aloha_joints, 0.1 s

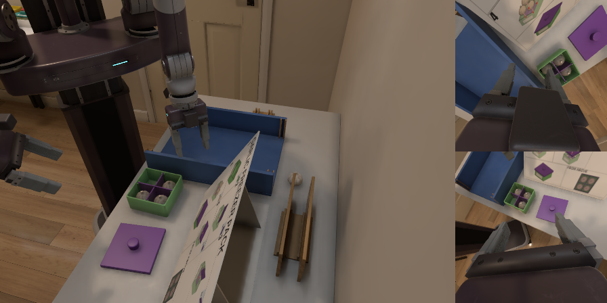R joints 23 40 12 118 66 46 18, 391 -167 245, 11 67 -73, 98 -20 -4, 94. L joints -5 37 20 121 -4 -10 3, 400 155 174, 21 -3 -98, -10 -99 1, 64. Torso joints 853. Base. Camera 1029 -83 751, -65 36 -67, 49 87 -2
[-0.089, 0.638, 0.350, 2.109, -0.069, -0.172, 0.055, 0.68, 0.395, 0.693, 0.210, 2.055, 1.157, 0.810, 0.306, 1.00, 0.853, 0.000, 0.000, 0.000]

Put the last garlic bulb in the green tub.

[0.087, 0.652, 0.322, 2.018, -0.029, -0.058, 0.021, 0.68, 0.395, 0.693, 0.209, 2.055, 1.157, 0.809, 0.306, 1.00, 0.853, 0.000, 0.000, 0.000]
